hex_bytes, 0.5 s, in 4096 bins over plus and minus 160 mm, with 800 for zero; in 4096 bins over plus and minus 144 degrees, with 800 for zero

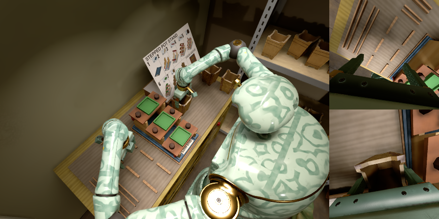R 79 828 641, 0 100 0, -61 0 -79, 90. L -185 735 280, 0 100 0, 30 0 95, 110. Base. Camera 1739, -2 82 57, 100 3 0

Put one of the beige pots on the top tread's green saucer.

7FA7F962D800800800465800800800800800800000800800800
